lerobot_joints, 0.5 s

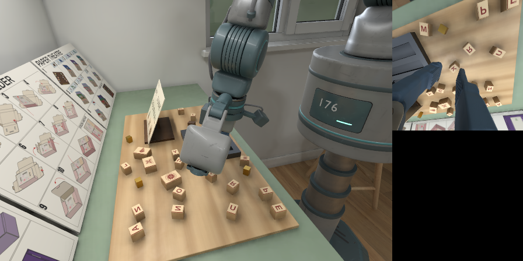R joints 3 49 113 -33 13 81, 545 -58 73, 11 -13 -99, 79 62 0, 34. Torso joints 299. Base. Camera 768 242 381, -44 -74 -51, -84 53 -4
{"j1.pos": 2.9, "j2.pos": 48.8, "j3.pos": 113.1, "j4.pos": -33.3, "j5.pos": 13.4, "j6.pos": 81.3, "grip.pos": 38, "t1.pos": 299.4, "forward.pos": 0.0, "left.pos": 0.0, "turn_left.pos": 0.0}

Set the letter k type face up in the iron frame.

{"j1.pos": 5.9, "j2.pos": 48.4, "j3.pos": 112.8, "j4.pos": -2.3, "j5.pos": 15.1, "j6.pos": 7.5, "grip.pos": 38, "t1.pos": 299.4, "forward.pos": 0.0, "left.pos": 0.1, "turn_left.pos": 0.0}
